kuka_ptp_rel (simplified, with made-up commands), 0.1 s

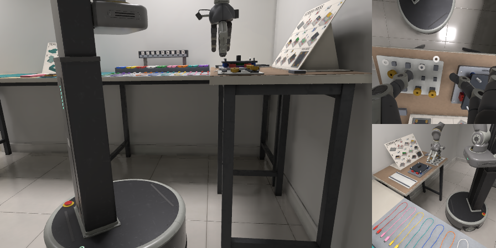R joints 54 26 29 129 -36 33 -65, 427 -190 933, 3 -1 -100, 60 80 0, 89, tips 0 -64 176, 30 125 157, 0 48 177, -30 124 157. Torso joints 816. Base. Camera -254 -997 909, 51 82 -26, 85 -53 -2

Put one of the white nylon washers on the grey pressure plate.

PTP_REL {A1 1.13, A2 1.07, A3 -0.33, A4 -0.57, A5 -0.32, A6 0.29, A7 -1.84}
GRIP(68.2)
SET_thumb({thumb_x 0.0, thumb_y 3.1, thumb_z -0.1})
SET_middle({middle_x 0.0, middle_y -5.1, middle_z -8.9})
